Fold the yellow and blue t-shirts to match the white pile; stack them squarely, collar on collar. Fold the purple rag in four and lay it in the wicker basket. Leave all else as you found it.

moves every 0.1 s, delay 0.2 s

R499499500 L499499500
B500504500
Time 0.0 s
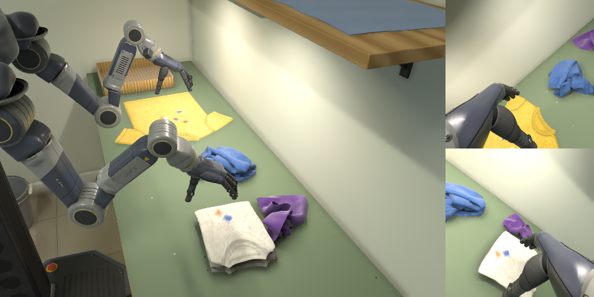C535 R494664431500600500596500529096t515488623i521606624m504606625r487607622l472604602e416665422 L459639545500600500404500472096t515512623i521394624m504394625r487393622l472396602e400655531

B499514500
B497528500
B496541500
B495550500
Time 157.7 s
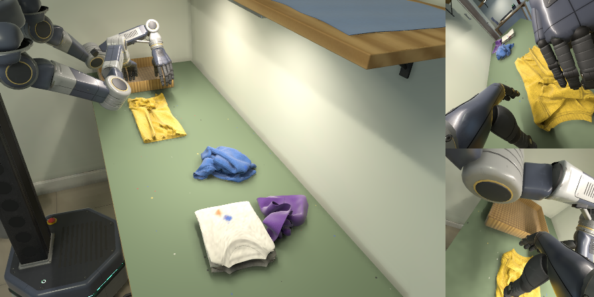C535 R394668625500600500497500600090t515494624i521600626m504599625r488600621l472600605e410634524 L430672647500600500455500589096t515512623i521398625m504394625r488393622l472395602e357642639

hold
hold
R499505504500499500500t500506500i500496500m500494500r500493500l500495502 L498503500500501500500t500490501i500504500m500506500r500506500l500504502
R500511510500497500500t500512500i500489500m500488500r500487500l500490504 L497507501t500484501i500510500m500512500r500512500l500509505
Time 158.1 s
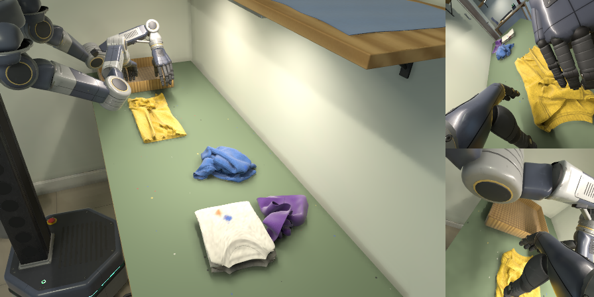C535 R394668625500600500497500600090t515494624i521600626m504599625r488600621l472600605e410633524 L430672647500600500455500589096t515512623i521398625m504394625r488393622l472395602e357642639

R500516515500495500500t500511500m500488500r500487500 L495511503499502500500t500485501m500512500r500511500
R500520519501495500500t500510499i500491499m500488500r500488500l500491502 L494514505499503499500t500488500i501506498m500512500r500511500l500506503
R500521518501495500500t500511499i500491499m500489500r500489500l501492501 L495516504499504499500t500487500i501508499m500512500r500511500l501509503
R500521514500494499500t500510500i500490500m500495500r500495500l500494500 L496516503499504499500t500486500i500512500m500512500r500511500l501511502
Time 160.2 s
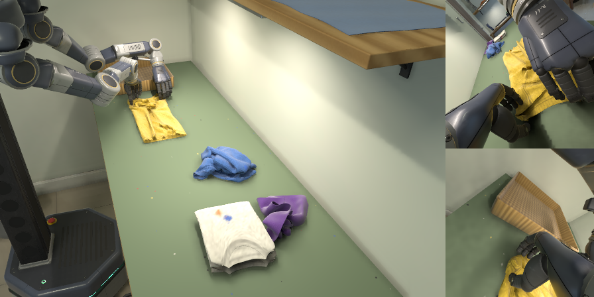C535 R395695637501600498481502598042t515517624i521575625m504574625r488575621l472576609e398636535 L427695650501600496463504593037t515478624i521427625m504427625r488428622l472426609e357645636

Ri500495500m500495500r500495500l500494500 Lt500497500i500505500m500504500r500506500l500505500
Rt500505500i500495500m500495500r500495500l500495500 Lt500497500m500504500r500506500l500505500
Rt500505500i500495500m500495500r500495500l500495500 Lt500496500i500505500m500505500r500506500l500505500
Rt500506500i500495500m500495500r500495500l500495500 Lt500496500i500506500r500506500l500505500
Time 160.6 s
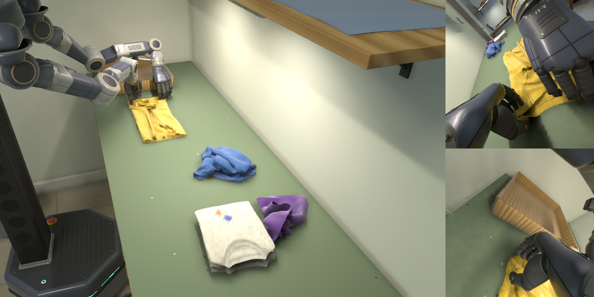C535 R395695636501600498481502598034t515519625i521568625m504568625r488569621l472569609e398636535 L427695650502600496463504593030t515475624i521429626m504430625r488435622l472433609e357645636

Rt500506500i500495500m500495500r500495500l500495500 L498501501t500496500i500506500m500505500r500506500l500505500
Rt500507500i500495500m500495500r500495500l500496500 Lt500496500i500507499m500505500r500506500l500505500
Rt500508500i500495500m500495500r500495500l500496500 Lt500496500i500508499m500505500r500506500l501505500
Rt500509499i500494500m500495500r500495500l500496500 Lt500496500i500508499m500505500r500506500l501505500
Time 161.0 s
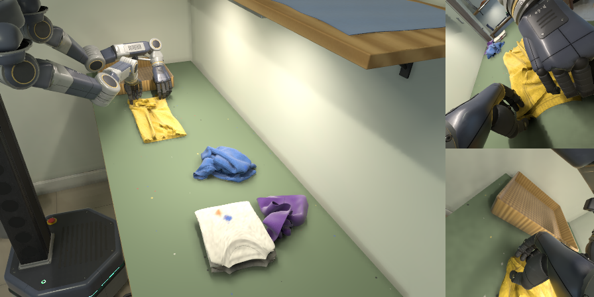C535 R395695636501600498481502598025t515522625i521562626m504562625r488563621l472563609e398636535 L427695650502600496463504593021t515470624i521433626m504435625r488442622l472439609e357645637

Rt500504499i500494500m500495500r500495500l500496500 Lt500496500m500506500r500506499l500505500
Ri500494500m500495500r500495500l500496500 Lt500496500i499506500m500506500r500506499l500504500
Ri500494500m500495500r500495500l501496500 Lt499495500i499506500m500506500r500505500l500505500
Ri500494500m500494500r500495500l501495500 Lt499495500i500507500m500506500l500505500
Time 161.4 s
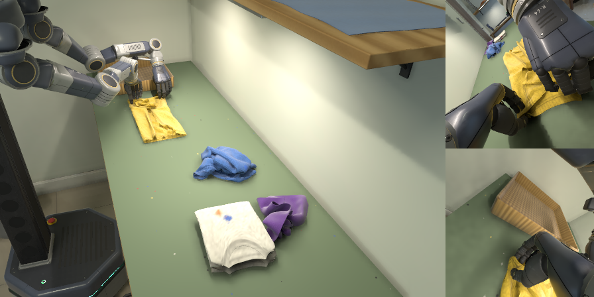C535 R395695636501600498481502598015t514526625i521556626m504556626r488556622l472558609e398636535 L427695650502600496463504593012t516466625i521438626m504440626r488450621l472445609e357645637

Ri500493499m500494500r500495500l500495500 Lt500495500i500509499m501507499l500505500
Ri500494498m500494499r500495500l500496500 Lt500494500i500503499m501507499
Rt501507499m500499499r500495500l500496500 Lt500493500m500507499
Rt501512498i500496499m500499499 Lt500492499m500507499
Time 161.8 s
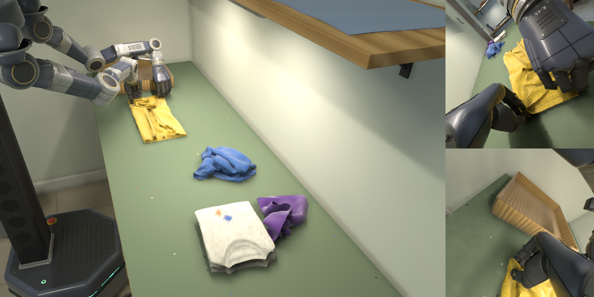C535 R395695637501600498481502598008t514525624i521548625m504549626r488550622l472552609e398636535 L427695650502600496463504593003t515462625i521442627m504446626r488453622l472451609e357644637

Rt502516497i499495498m501498498 Lt500491499m500502499
Lt500492497i500506499m501504498
Rt502513497i499495498m500496499 Lt501487495i500509498m501505497
Lt501484494i499512497m501509497
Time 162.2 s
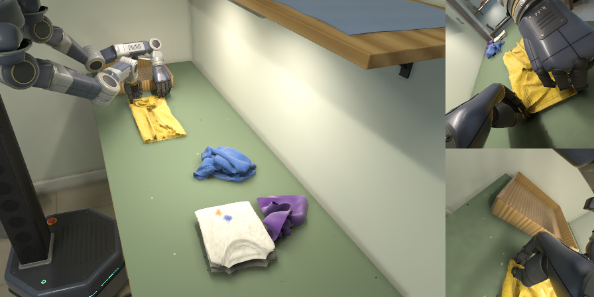C535 R395695636501600498481502598003t514530624i520546624m504549625r488547622l472549609e398636535 L427695650502600496463504593001t515460626i521442626m504446627r488453622l472451609e357644637

hold
Lm500508497
Rm501497498
hold
hold
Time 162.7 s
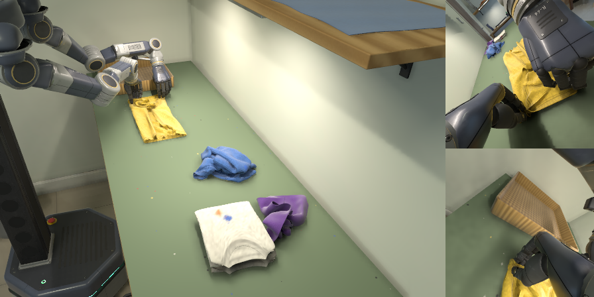C535 R395695636501600498481502598002t514530624i520546624m504548625r488547622l472549609e398636535 L427695650502600496463504593000t515460626i521445626m504447627r488453622l472451609e357644637

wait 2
R499497499 L499499499
R499493498501500501500t502518495i500492497m500496498 L499494498t502479493i499511496m501509496
R500487497503500501500t502519494m500495498 L500488496501500500500t502477492i499512495
R501483494i499491496e511499491 L502483493
R502481492503500500500t502518494e512498490 L502480490501500501500
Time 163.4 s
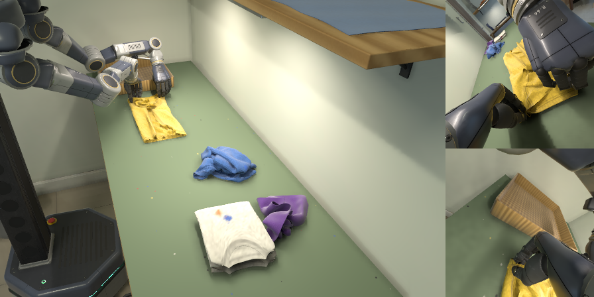C535 R395692636500600500481500598000t515532624i522547624m504548625r488547622l472549609e400636533 L427692650501600497463503593000t515459626i521445626m504447627r488453622l472451609e357645637

R502480491503500500500m501494497 L502480488501500501500
R502480489503500501500t502519494 L504480487502500501500
R504480487503500501500 L505479485502499501500
R506478483503500501500 L506478481503499501500
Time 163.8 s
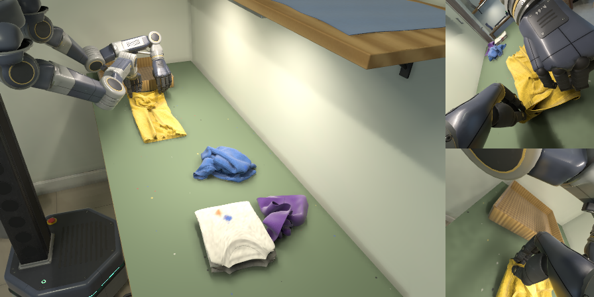C535 R396684633499600504481496598000t515532624i521547625m504548625r488547622l472549609e405637528 L429684645500600499463501593000t515458626i521444626m504447627r488453622l472451609e357645636

R506478480504500501500 L507478477503499501500e504498499
R507479477504500501500 L508478475503499501500
R508480476503500501500 L508480474503499501500
R508484475503500501500 L509484473503498501500
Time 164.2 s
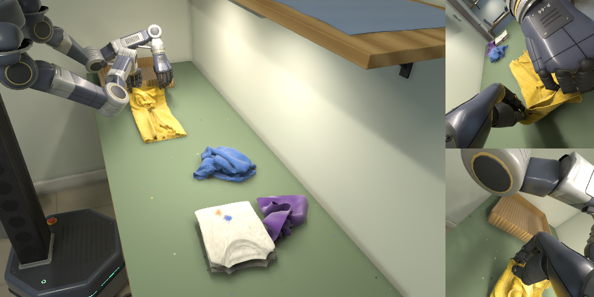C535 R399674625498599510482489598000t515533624i522547625m504548626r488547622l472549609e410639518 L432674636499600504461496592000t515458626i521444626m504447627r488453622l472451609e359645635

R508487474504500501500 L509487472503498501500
R509489473504500501500e505508473 L510489471503498502500
R510491471504500501500e504508472 L510490470503498502500
R510493470504500501500 L511491468503498501500
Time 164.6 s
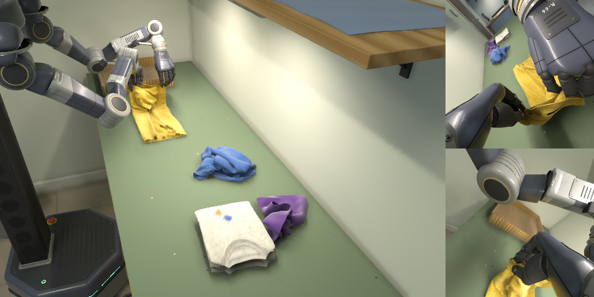C535 R403668614497599517482483597000t515533624i522547625m504548626r488547622l472549609e412643506 L437668624496600509459490591000t515458626i521444626m504447627r488453622l472451609e363645632

R510493469504499501500 L511493467503498501500
R510494469504499501500 L510494468503498501500
R511497469504500501500 L510496468503499501500
R510500470504500501500 L511499469504498502500
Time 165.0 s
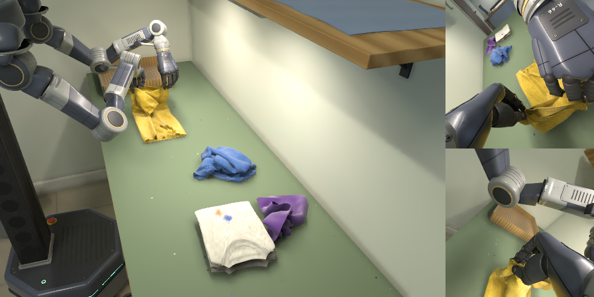C535 R408665601496597523482476595000t515533624i522547625m504548626r488547622l472549609e410649493 L441665611493599513457485589000t515458626i521444626m504447627r488453622l472451609e368644628

R510502470503500500500 L511501470504498502500
R510504470503500500500e487511474 L510504469503499501500
R510507470503500501500 L510506469503498501500
R509509471503500501500 L510508470503498502500e513494488
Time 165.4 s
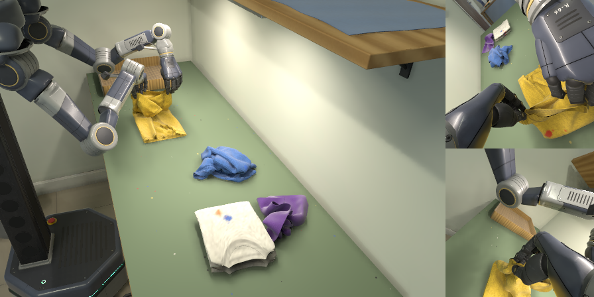C535 R413666588495596529482470594000t515533624i522547625m504548626r488547622l472549609e404655481 L446666597490598518455479587000t515458626i521444626m504447627r488453622l472451609e375643623

R509510472504499501500 L510510471503499502500
R509511474503499501500 L509510473504499501500
R509511476503500501500 L508510475504498501500
R507511478503500501500 L507510478503498501500
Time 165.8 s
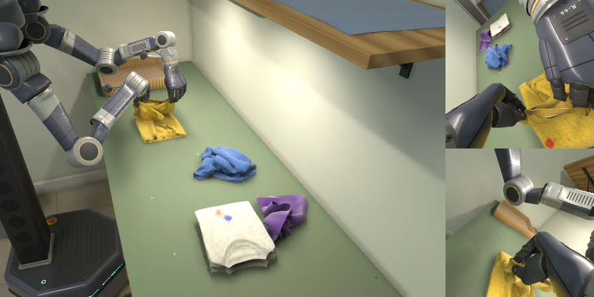C535 R417670576494594535482465592000t515533624i522548625m504548626r488547622l472549609e394661472 L451670584487596524454473584000t515458626i521444626m504447627r488453622l472451609e380640617

R506511480503500501500 L507511480503499501500
R506512482503500500500 L506512481503499501500
R506513482503500500500 L506512482503499501500
R505513483502500501500 L506513484503499501500
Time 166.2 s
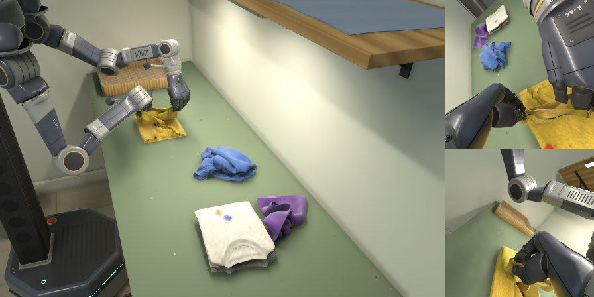C535 R421675567493591540483459590000t515533624i522548625m504548626r488547622l472549609e384665469 L454675575484595528452467582000t515458626i521444626m504447627r488453622l472451609e384639611

R505514485502500501500 L505514484503499502500
R505515486503500500500 L505515485503499502500
R505515487503500500500e492503497 L504514488503499501500
R503512490 L503511491
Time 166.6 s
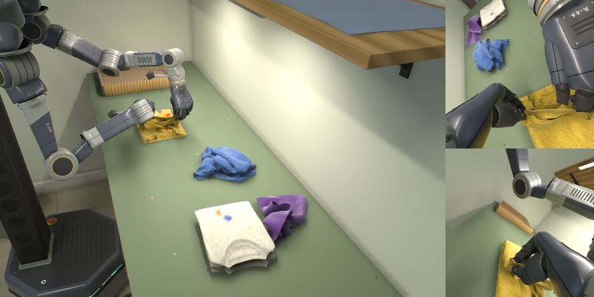C535 R423682560492589544484455588000t515533624i522548625m504548626r488547622l472549609e377667469 L457682568480592533452462579000t515458626i521444626m504447627r488453622l472451609e388637604

R501509494501500501500 L501508494501500500500
R500505498 L500504498
hold
R499499500 L499500500500500500500
